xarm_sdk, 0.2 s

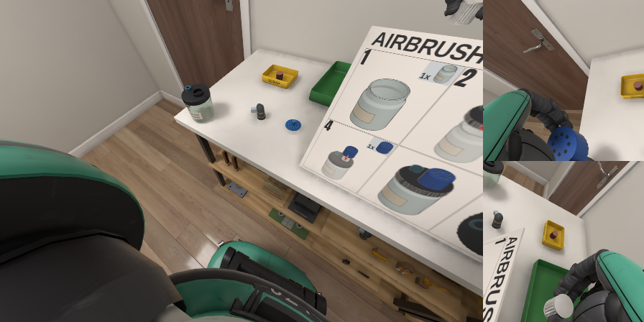R 604 -131 283, 0 0 -100, 50 87 0, 19, tips 15 29 124, 21 64 126, 4 63 125, -13 58 121, -27 60 109. L 518 260 387, 0 1 -100, -90 -43 0, 34, tips 15 -22 124, 24 -70 125, 6 -71 125, -11 -44 56, -22 -42 51. Base. Head 26 46. Camera 166 35 394, 45 30 -84, 42 -90 -10
right.set_servo_cartesian([604.3, -130.7, 283.1, -179.9, -0.1, 149.9])
right.set_gripper_position(172)
right.move_thumb(15.3, 29.3, 124.0)
right.move_index(21.4, 64.2, 125.7)
right.move_middle(3.7, 63.4, 125.3)
right.move_ring(-12.6, 57.9, 121.4)
right.move_little(-27.4, 60.1, 109.2)
left.set_servo_cartesian([517.9, 260.4, 386.5, 180.0, 0.4, -64.7])
left.set_gripper_position(297)
left.move_thumb(15.4, -22.3, 124.3)
left.move_index(23.7, -70.2, 125.4)
left.move_middle(6.0, -71.4, 124.9)
left.move_ring(-10.5, -43.6, 55.6)
left.move_little(-21.9, -41.7, 50.8)
base.move(0.0, 0.0, 0.0)
head.move(25.8, 45.9)

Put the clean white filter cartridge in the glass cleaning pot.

right.set_servo_cartesian([604.1, -77.8, 303.6, -179.9, -0.1, 147.9])
right.set_gripper_position(43)
right.move_thumb(17.0, 45.0, 119.4)
right.move_index(21.0, 54.0, 122.4)
right.move_middle(4.6, 58.8, 124.0)
right.move_ring(-12.6, 58.6, 121.4)
right.move_little(-27.3, 60.8, 109.2)
left.set_servo_cartesian([517.9, 260.6, 386.0, 179.9, 0.4, -64.7])
left.set_gripper_position(163)
left.move_thumb(19.4, -55.1, 112.6)
left.move_index(21.0, -52.7, 120.2)
left.move_middle(6.2, -54.9, 118.6)
left.move_ring(-10.7, -43.7, 55.2)
left.move_little(-21.3, -41.7, 51.1)
head.move(25.7, 45.8)
